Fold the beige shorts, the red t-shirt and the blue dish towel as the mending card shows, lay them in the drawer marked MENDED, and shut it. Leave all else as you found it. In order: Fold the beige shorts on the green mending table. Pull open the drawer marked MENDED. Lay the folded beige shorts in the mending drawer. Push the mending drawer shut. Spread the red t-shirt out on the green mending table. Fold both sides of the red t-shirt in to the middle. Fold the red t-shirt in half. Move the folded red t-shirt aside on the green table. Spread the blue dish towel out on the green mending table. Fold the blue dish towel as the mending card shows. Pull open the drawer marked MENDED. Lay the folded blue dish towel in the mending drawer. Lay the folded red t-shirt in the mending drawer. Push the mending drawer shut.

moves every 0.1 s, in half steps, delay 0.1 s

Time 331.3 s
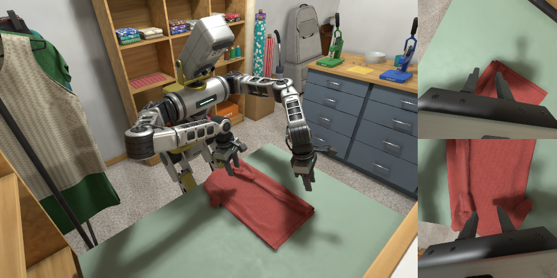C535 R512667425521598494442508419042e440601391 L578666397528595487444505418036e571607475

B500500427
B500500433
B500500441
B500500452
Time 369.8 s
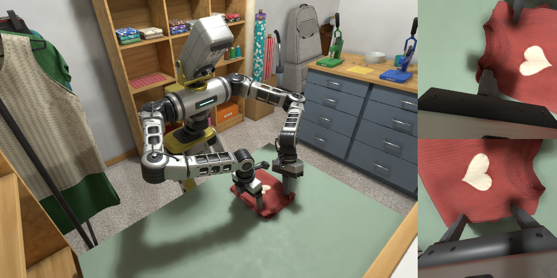C535 R528688407514599506560496420098e450624390 L565685407499592461443531576000e591632497

L516500479
L515492486
L513482492
L516468499
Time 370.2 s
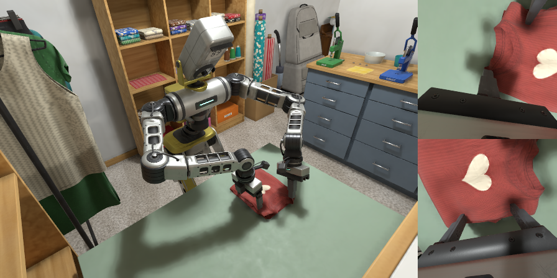C535 R528688407514599505560496420098e450624390 L568684403499592462443531576000e590632494

L518458503
L520448507
L520446510
L512464507
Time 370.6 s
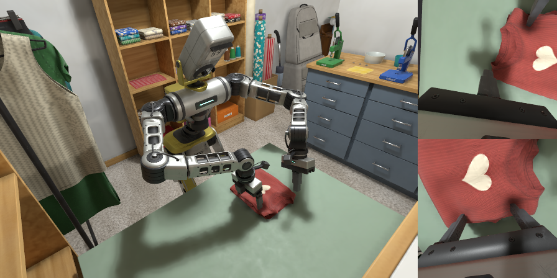C535 R528688406514599505560496420098e450624390 L572674404499592461443531576000e591628495

hold
L500500500
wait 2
R500504500
R498506499502500501500
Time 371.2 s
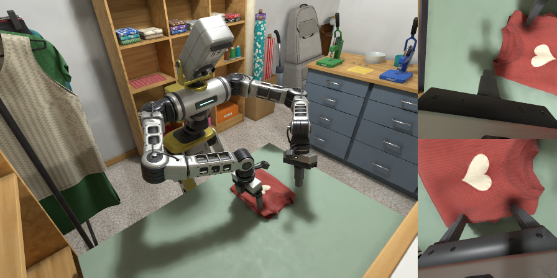C535 R528688406514599505560496420098e450624390 L573671405499592462443531576000e592626496

R497504498
R492504497
R485504496
R479504494
